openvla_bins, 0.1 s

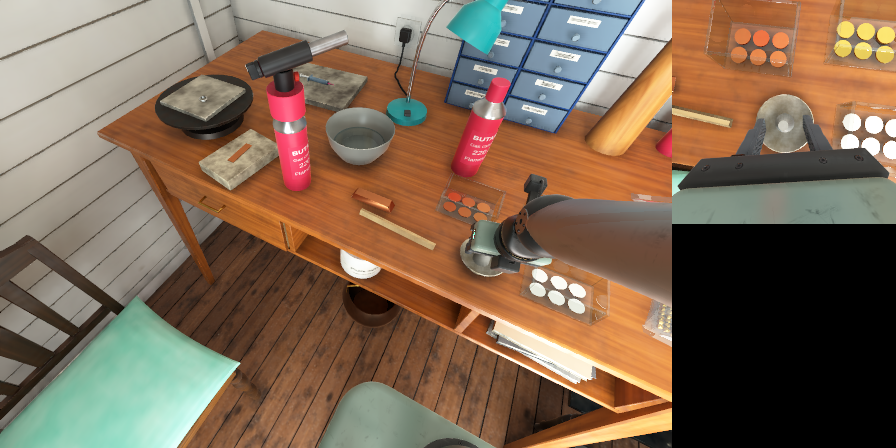R 287 53 596, 11 22 97, 96 22 -16, 53. Camera 545, 0 -60 -80

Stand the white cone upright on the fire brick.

128 128 128 128 128 128 40
